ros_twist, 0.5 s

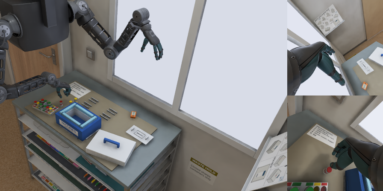R 60 73 89, -1 -1 -100, 9 100 -1, 27, tips 15 26 124, 24 68 125, 7 68 125, -10 40 65. L 546 342 525, 0 0 -100, -100 0 0, 96, tips 15 12 123, 21 -106 124, 4 -106 125, -13 -107 122. Base. Camera 1332 -798 1270, -45 66 -60, 77 63 11

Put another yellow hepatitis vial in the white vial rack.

right_twist: {linear: {x: 0.087, y: 0.107, z: -0.008}, angular: {x: 0.02, y: 0.02, z: -0.65}}
right_gripper: {position: 0.027}
right_thumb: {thumb_x: 0.000, thumb_y: 0.000, thumb_z: 0.000}
right_index: {index_x: 0.000, index_y: 0.000, index_z: 0.000}
right_middle: {middle_x: 0.000, middle_y: 0.000, middle_z: 0.000}
right_ring: {ring_x: 0.000, ring_y: 0.000, ring_z: 0.000}
left_twist: {linear: {x: 0.000, y: 0.000, z: 0.000}, angular: {x: 0.00, y: 0.00, z: 0.00}}
left_gripper: {position: 0.096}
left_thumb: {thumb_x: 0.000, thumb_y: 0.000, thumb_z: 0.000}
left_index: {index_x: 0.000, index_y: 0.000, index_z: 0.000}
left_middle: {middle_x: 0.000, middle_y: 0.000, middle_z: 0.000}
left_ring: {ring_x: 0.000, ring_y: 0.000, ring_z: 0.000}
cmd_vel: {linear: {x: 0.000, y: 0.000}, angular: {z: 0.000}}
